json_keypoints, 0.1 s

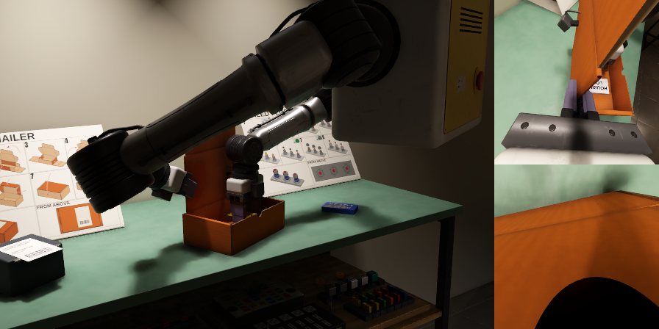R 449 -107 41, -1 -1 -100, -1 -100 1, 51. L 517 34 136, -5 -86 -50, -100 6 0, 5. Base. Camera -285 900 442, 57 -79 -21, -81 -58 -2
{"right": {"points": [450.1, -106.4, 161.2, 449.7, -71.6, 41.0, 449.2, -142.4, 41.4]}, "left": {"points": [523.5, 137.2, 195.8, 504.8, 34.4, 135.5, 530.1, 32.9, 135.6]}, "base": [0.0, 0.0, 0.000]}

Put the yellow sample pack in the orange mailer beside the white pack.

{"right": {"points": [449.9, -107.0, 138.9, 449.6, -77.1, 18.7, 449.4, -138.1, 19.0]}, "left": {"points": [523.6, 137.3, 195.9, 507.1, 34.4, 135.6, 527.8, 33.1, 135.7]}}
